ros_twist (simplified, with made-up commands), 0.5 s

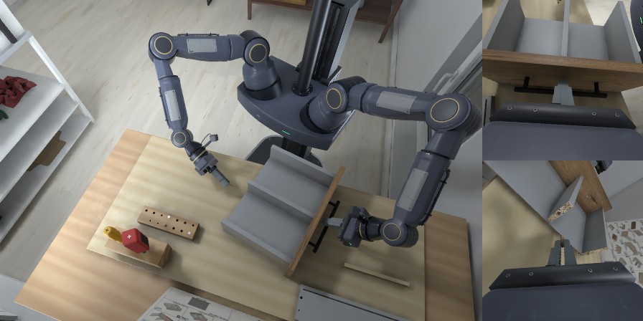R 502 10 68, 5 91 -42, 56 32 76, 6. L 428 372 113, 6 -69 -72, -100 -10 0, 0. Base. Camera 813 342 988, -39 -32 -86, -61 79 -2

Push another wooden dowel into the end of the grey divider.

right_twist: {linear: {x: -0.069, y: 0.037, z: -0.010}, angular: {x: 0.39, y: 0.28, z: -0.28}}
right_gripper: {position: 0.000}
left_twist: {linear: {x: 0.000, y: 0.000, z: 0.000}, angular: {x: 0.00, y: 0.00, z: 0.00}}
left_gripper: {position: 0.000}
cmd_vel: {linear: {x: 0.000, y: 0.000}, angular: {z: 0.000}}
